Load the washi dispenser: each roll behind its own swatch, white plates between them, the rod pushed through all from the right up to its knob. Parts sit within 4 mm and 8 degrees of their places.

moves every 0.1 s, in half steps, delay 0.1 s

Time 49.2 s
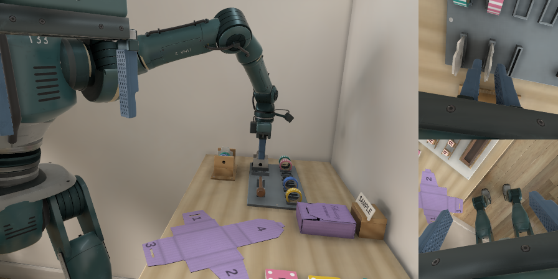C516 R464517320500600500428500431110e395474293 L547583486500600501483501402020e513485435

hold
L500500500500500500500
hold
hold
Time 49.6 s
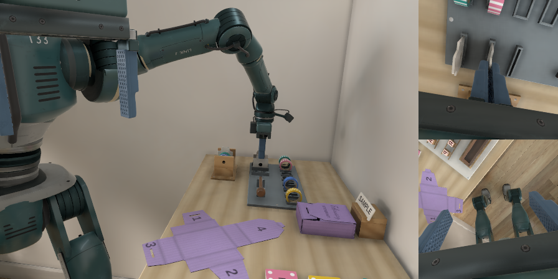C516 R464517320500600500428500431110e395474293 L547583486500600501483501401002e513485435

L500492500
L500480500
L500460500
L498442501e489464491
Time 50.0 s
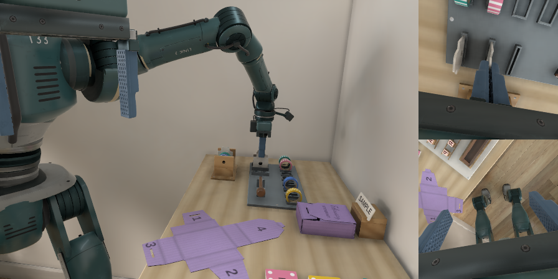C516 R464517320500600500428500431110e395474293 L547581486500600501483501401002e512484434

L490428497e483452483
L476422490e479446473
L448448478e475446464
L419480469e472448464
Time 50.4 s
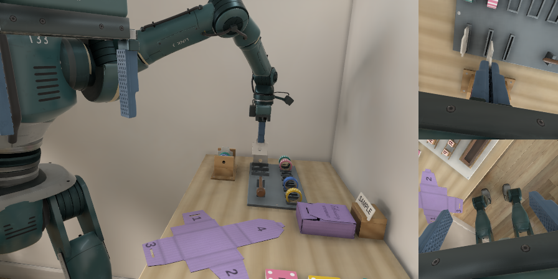C516 R464517320500600500428500431110e395474293 L545567485500600502483502401002e509474430

L407498473e472454474
L407502483e475458489
L418504495
L434502500
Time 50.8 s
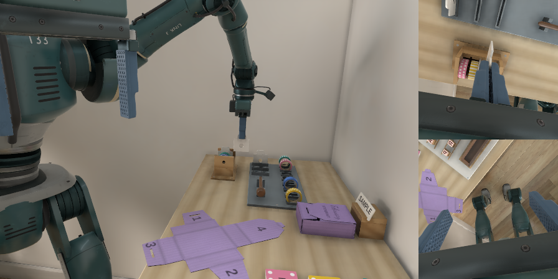C516 R464517320500600500428500431110e395474293 L526564480500600502483502401002e503463425

L455502502
L474500501
L488500501
hold
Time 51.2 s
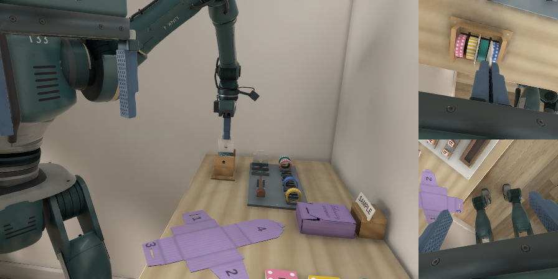C516 R464517320500600500428500431110e395474293 L515565480500600502483502401002e500459426

hold
L500504503499500498500
L498510501499500496500
L497518500499500491500
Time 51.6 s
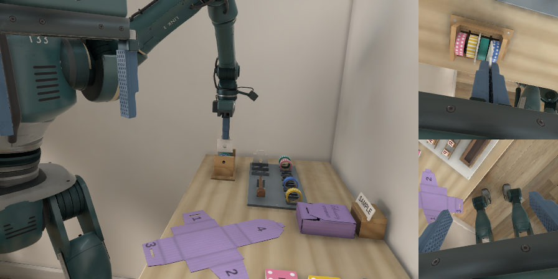C516 R464517320500600500428500431110e395474293 L515565480501600501483501401002e500459427

L497524500497500490500
L496528501496502488500
L496528501498502487500
L496520501497500490500
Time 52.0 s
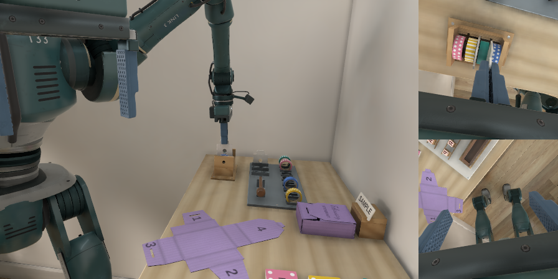C516 R464517320500600500428500431110e395474293 L514571481509600500483501402002e498457437

L497512500498500494500
hold
L499504498
L498502501
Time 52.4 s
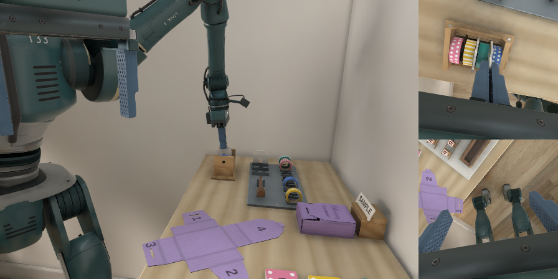C516 R464517320500600500428500431110e395474293 L514573481513599499483501402002e497456440

L498502501501500504500
L503502500503500510500
L504504499504500517500
L504508499504500517500
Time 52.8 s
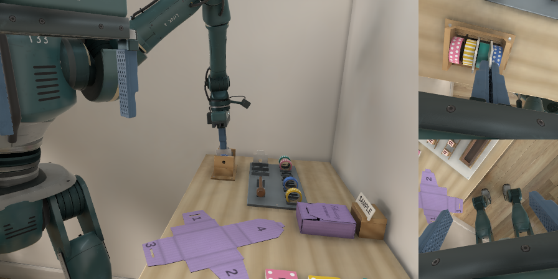C516 R464517320500600500428500431110e395474293 L514573481510600499483501402002e499458438

L504512499502500513500
L503514500
L503514500
L500508500
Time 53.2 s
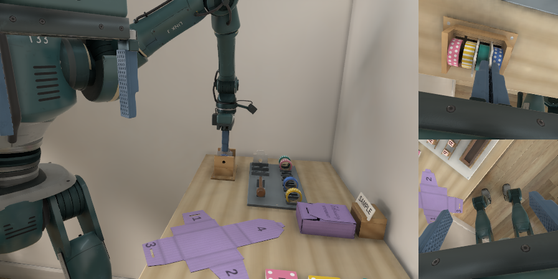C516 R464517320500600500428500431110e395474293 L515576480500600501482501402002e504464432

L500502500501500502500
hold
hold
L500500500500500500511
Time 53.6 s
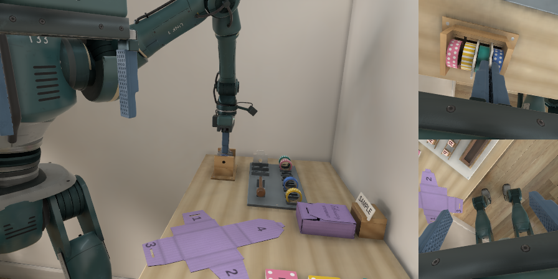C516 R464517320500600500428500431110e395474293 L515577480499600502483501402002e504465432

hold
hold
hold
hold
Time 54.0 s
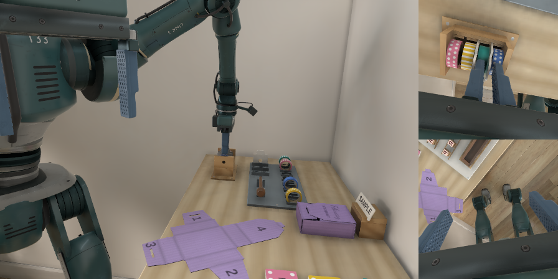C516 R464517320500600500428500431110e395474293 L515577480499600502483501402013e504465432

L500490500
L504478502
L524474513e497496495
L549476524
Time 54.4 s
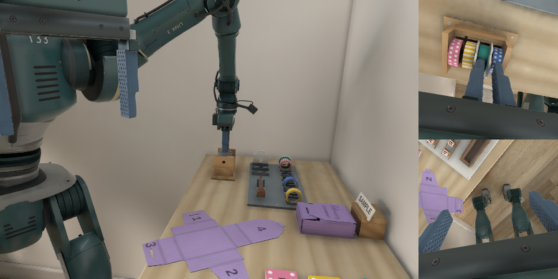C516 R464517320500600500428500431110e395474293 L515575480499600501483501402013e504464431

L574486536
L591496546500500500507
L598500548
L597502547e523554543
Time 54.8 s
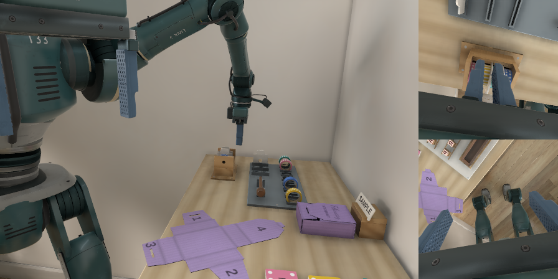C516 R464517320500600500428500431110e395474293 L533571489499600501482501402018e508473434

L582512540e518552546
L562522532e513550542
L537526518
L513524505
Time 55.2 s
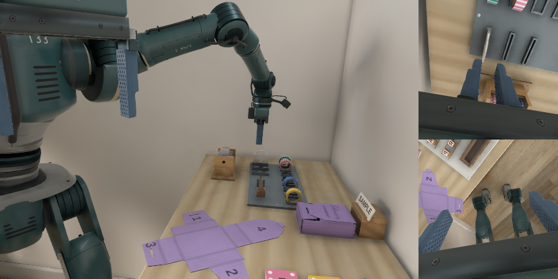C516 R464517320500600500428500431110e395474293 L547574497499600501482501402020e511482442

L503514500
hold
hold
hold
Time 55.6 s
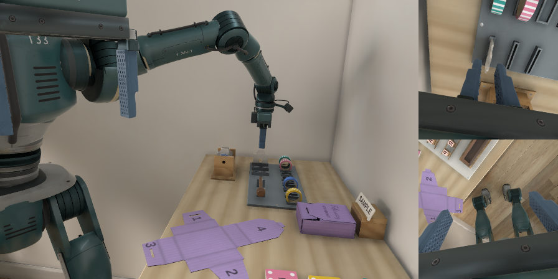C516 R464517320500600500428500431110e395474293 L549577498499600501482501402020e512485443

L499504498
L499512498
L500522500
L498528501
